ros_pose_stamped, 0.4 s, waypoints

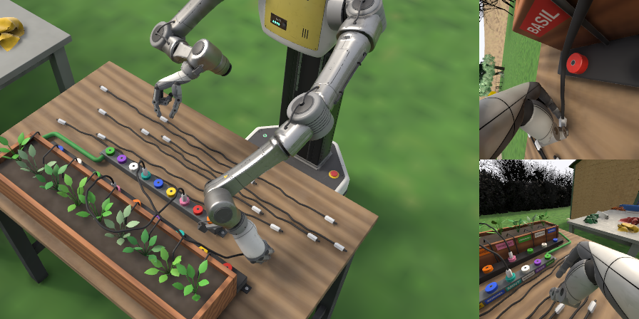R 558 -183 140, 49 24 -84, 50 -86 5, 11, tips 15 31 134, 16 70 136, 7 46 80, -11 43 71. L 717 322 20, -57 3 -82, -39 -89 23, 8, tips 16 -33 135, 16 -69 136, 7 -47 81, -11 -43 72. Base. Camera 1375 717 1340, -52 -38 -77, -61 79 2
right_pose: {position: {x: 0.5583, y: -0.1826, z: 0.1404}, orientation: {x: -0.923, y: -0.255, z: -0.282, w: 0.052}}
right_gripper: {position: 0.0113}
right_thumb: {thumb_x: 0.0153, thumb_y: 0.0309, thumb_z: 0.1343}
right_index: {index_x: 0.0162, index_y: 0.0703, index_z: 0.1359}
right_middle: {middle_x: 0.0071, middle_y: 0.0465, middle_z: 0.0796}
right_ring: {ring_x: -0.0107, ring_y: 0.0433, ring_z: 0.0712}
left_pose: {position: {x: 0.7166, y: 0.3220, z: 0.0198}, orientation: {x: 0.927, y: -0.225, z: -0.296, w: 0.054}}
left_gripper: {position: 0.0081}
left_thumb: {thumb_x: 0.0157, thumb_y: -0.0334, thumb_z: 0.1346}
left_index: {index_x: 0.0163, index_y: -0.0687, index_z: 0.1358}
left_middle: {middle_x: 0.0069, middle_y: -0.0467, middle_z: 0.0805}
left_ring: {ring_x: -0.0107, ring_y: -0.0434, ring_z: 0.0717}
base: {forward: 0.0000, left: 0.0000, turn_left: 0.000}

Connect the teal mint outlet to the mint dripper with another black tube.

right_pose: {position: {x: 0.5584, y: -0.1826, z: 0.1402}, orientation: {x: -0.923, y: -0.255, z: -0.282, w: 0.052}}
right_gripper: {position: 0.0117}
right_thumb: {thumb_x: 0.0154, thumb_y: 0.0314, thumb_z: 0.1336}
right_index: {index_x: 0.0159, index_y: 0.0707, index_z: 0.1357}
right_middle: {middle_x: 0.0069, middle_y: 0.0467, middle_z: 0.0792}
right_ring: {ring_x: -0.0107, ring_y: 0.0434, ring_z: 0.0708}
left_pose: {position: {x: 0.7166, y: 0.3217, z: 0.0193}, orientation: {x: 0.927, y: -0.226, z: -0.296, w: 0.054}}
left_gripper: {position: 0.0000}
left_thumb: {thumb_x: 0.0167, thumb_y: -0.0412, thumb_z: 0.1332}
left_index: {index_x: 0.0177, index_y: -0.0588, index_z: 0.1345}
left_middle: {middle_x: 0.0067, middle_y: -0.0470, middle_z: 0.0805}
left_ring: {ring_x: -0.0107, ring_y: -0.0434, ring_z: 0.0710}
base: {forward: 0.0001, left: 0.0001, turn_left: 0.000}
